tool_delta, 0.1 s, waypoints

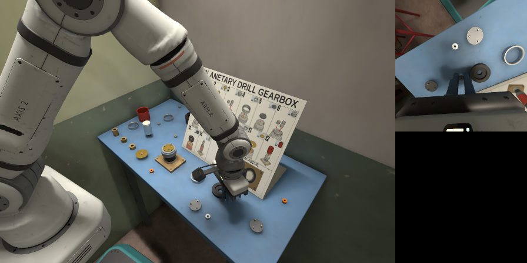R 71 548 360, 0 100 0, -42 0 91, 12. Base. Camera 593, -2 63 78, 100 3 0

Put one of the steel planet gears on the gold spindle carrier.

R511527491500500507496 B500500500
